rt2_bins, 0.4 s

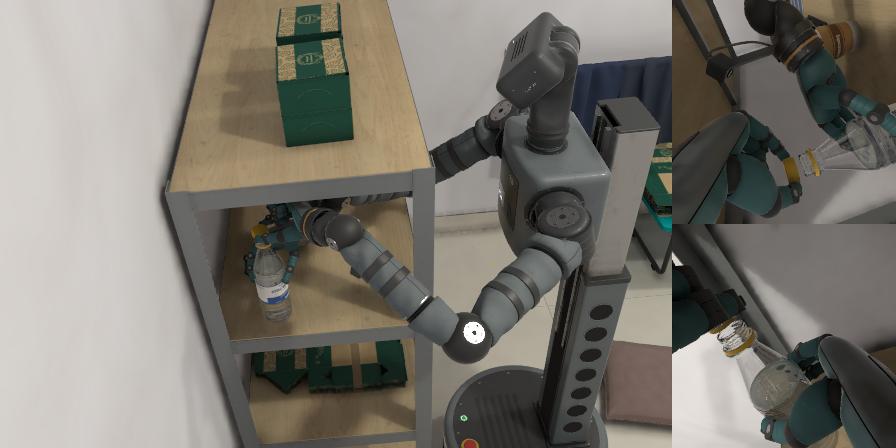R 605 86 114, 23 87 -44, 97 -26 0, 53, tips 15 13 124, 21 80 125, 4 83 125, -12 82 121, -28 78 109. L 599 83 231, 90 -17 -40, 17 99 -3, 15, tips 15 -26 124, 15 -66 125, 7 -45 63, -10 -43 56, -22 -42 50. Camera 439 1040 1030, 2 -77 -64, -100 5 -8

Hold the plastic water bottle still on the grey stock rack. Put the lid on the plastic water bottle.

0 128 128 128 128 128 128 154 128 128 128 128 128 128 128 128 128 128 128 128 128 128 128 127 128 127 127 132 121 254 128 128 128 128 128 128 128 128 128 128 128 128 128 128 128
